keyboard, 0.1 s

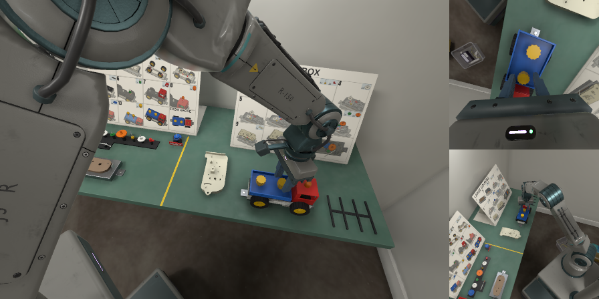R 177 452 294, 0 100 0, -25 0 97, 37. Camera 550, 3 75 66, 100 -5 0

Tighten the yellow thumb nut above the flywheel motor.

> q12
